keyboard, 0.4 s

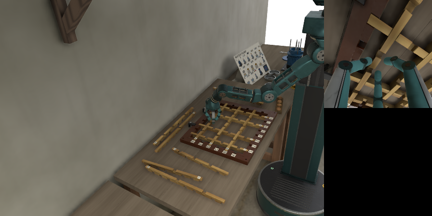R 218 1038 1478, 0 100 -2, 81 -1 -58, 34, tips 0 -26 152, 22 12 152, -22 13 152. Base. Camera 1072, -6 52 85, 99 12 0

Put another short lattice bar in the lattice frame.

> d39 r35 s9 e12
